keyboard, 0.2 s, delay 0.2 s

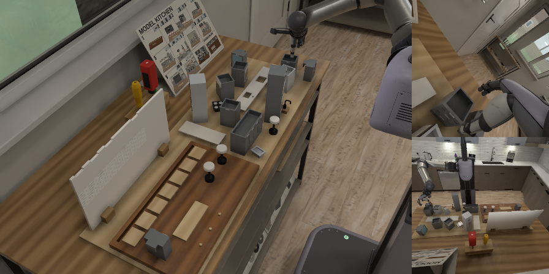R 319 858 1376, 0 100 0, 37 0 93, 69, tips 12 -2 105, 20 80 105, 5 80 106, -8 33 55. Base. Camera 993, -3 69 72, 100 4 0

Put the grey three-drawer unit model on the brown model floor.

> a7 f11 w3 x1
